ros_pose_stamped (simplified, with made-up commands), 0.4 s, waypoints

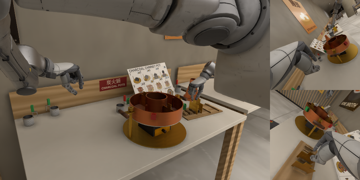R 563 -423 110, 0 9 -100, 16 98 9, 7, tips 16 33 134, 17 67 135, 7 47 80, -11 44 71. L 547 359 319, 18 -38 -91, -38 82 -42, 8, tips 16 -33 134, 17 -67 136, 7 -47 80, -11 -43 71. Base. Camera -161 586 577, 76 -55 -34, -57 -82 3
right_pose: {position: {x: 0.5631, y: -0.4232, z: 0.1101}, orientation: {x: -0.080, y: -0.996, z: -0.043, w: 0.001}}
right_gripper: {position: 0.0074}
right_thumb: {thumb_x: 0.0157, thumb_y: 0.0334, thumb_z: 0.1345}
right_index: {index_x: 0.0170, index_y: 0.0671, index_z: 0.1355}
right_middle: {middle_x: 0.0068, middle_y: 0.0468, middle_z: 0.0798}
right_ring: {ring_x: -0.0111, ring_y: 0.0436, ring_z: 0.0709}
left_pose: {position: {x: 0.5474, y: 0.3588, z: 0.3191}, orientation: {x: -0.212, y: 0.953, z: -0.212, w: 0.047}}
left_gripper: {position: 0.0079}
left_thumb: {thumb_x: 0.0157, thumb_y: -0.0330, thumb_z: 0.1342}
left_index: {index_x: 0.0166, index_y: -0.0674, index_z: 0.1357}
left_middle: {middle_x: 0.0071, middle_y: -0.0469, middle_z: 0.0798}
left_ring: {ring_x: -0.0107, ring_y: -0.0434, ring_z: 0.0709}
base: {forward: 0.0000, left: 0.0000, turn_left: 0.000}

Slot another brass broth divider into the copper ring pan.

right_pose: {position: {x: 0.5627, y: -0.4233, z: 0.0902}, orientation: {x: -0.080, y: -0.996, z: -0.042, w: -0.001}}
right_thumb: {thumb_x: 0.0159, thumb_y: 0.0334, thumb_z: 0.1345}
right_index: {index_x: 0.0169, index_y: 0.0675, index_z: 0.1355}
right_middle: {middle_x: 0.0068, middle_y: 0.0466, middle_z: 0.0797}
right_ring: {ring_x: -0.0111, ring_y: 0.0436, ring_z: 0.0710}
left_pose: {position: {x: 0.5471, y: 0.3589, z: 0.3192}, orientation: {x: -0.212, y: 0.953, z: -0.212, w: 0.047}}
left_gripper: {position: 0.0077}
left_thumb: {thumb_x: 0.0157, thumb_y: -0.0333, thumb_z: 0.1338}
left_index: {index_x: 0.0165, index_y: -0.0672, index_z: 0.1357}
left_middle: {middle_x: 0.0070, middle_y: -0.0469, middle_z: 0.0799}
left_ring: {ring_x: -0.0107, ring_y: -0.0436, ring_z: 0.0705}
base: {forward: 0.0000, left: 0.0001, turn_left: 0.000}
